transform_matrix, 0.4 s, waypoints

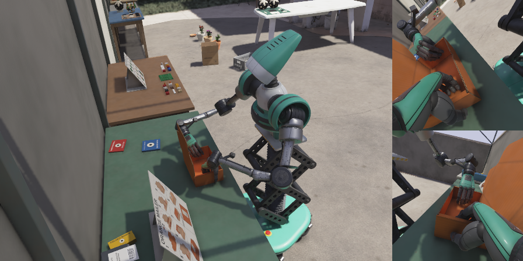R 420 -124 40, -43 30 -85, 9 95 29, 13, tips 16 32 123, 22 59 126, 4 62 124, -13 64 121, -27 68 109. L 406 93 19, -2 6 -100, -7 100 6, 47, tips 15 -16 124, 21 -78 125, 4 -79 125, -13 -78 121, -28 -80 109. Base. Camera 722 1332 1122, -16 -83 -53, -97 24 -8
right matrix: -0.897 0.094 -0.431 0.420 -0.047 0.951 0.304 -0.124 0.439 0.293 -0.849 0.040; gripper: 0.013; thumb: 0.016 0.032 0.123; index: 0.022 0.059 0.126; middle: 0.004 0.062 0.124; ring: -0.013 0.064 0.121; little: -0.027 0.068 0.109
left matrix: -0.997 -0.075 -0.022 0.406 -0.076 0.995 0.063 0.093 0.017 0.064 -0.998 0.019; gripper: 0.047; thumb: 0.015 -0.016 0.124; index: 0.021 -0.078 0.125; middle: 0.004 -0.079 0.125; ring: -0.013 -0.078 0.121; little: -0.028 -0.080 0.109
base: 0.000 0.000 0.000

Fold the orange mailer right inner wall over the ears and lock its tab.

right matrix: -0.905 0.127 -0.407 0.422 -0.021 0.940 0.340 -0.127 0.425 0.317 -0.848 0.039; gripper: 0.000; thumb: 0.018 0.066 0.107; index: 0.020 0.035 0.115; middle: 0.004 0.055 0.121; ring: -0.012 0.061 0.120; little: -0.029 0.065 0.109
left matrix: -0.996 -0.077 -0.046 0.404 -0.081 0.992 0.099 0.097 0.038 0.102 -0.994 0.004; gripper: 0.046; thumb: 0.016 -0.018 0.124; middle: 0.003 -0.082 0.128
